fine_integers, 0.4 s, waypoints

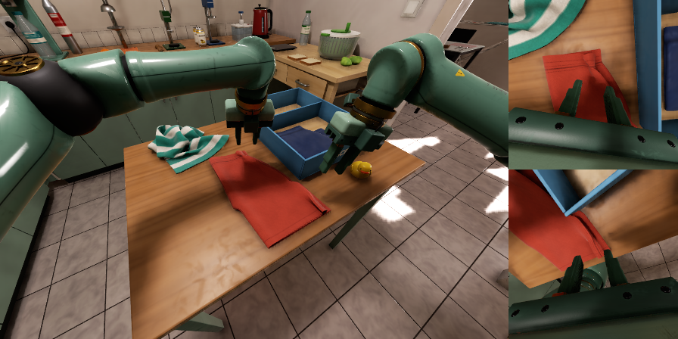R 520 -165 115, -12 23 -96, 21 -94 -26, 34. L 631 47 107, 24 12 -96, 20 -98 -7, 36. Base. Head 3 46. Camera 230 4 397, 70 4 -72, 5 -100 0
51994,-16476,11530,-28704,-3233,1440,3427,63075,4665,10731,-30103,-2950,-3815,3613,0,0,0,523,7981

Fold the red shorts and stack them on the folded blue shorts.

52774,-11907,11762,-29907,3156,1309,3886,56935,6594,10904,-30190,3642,-2140,3604,2,13,1,531,7982
